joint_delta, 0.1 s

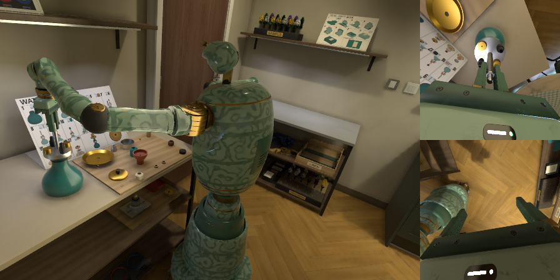R joints 92 15 87 122 52 122 2, 191 -568 175, 0 0 -100, 0 -100 0, 110. L joints 105 64 -77 70 138 -137 -85, 523 511 280, 0 0 -100, -61 79 0, 15. Torso joints 276. Base. Camera -384 918 716, 44 -78 -44, -83 -54 13

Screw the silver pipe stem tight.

R500500500500500500500500 L464495561500495468266485 B500500500
